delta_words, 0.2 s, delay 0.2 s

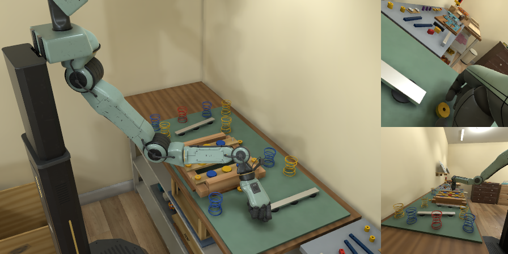R 266 1094 1086, 0 100 0, 43 0 -90, 23, tips 22 27 129, 22 85 130, 8 53 89, -13 48 80. Camera 1112, 0 52 85, 100 1 0

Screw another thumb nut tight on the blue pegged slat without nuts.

R down 6 tipaway 0 close 7t500504500i500492500m500500500r500500499
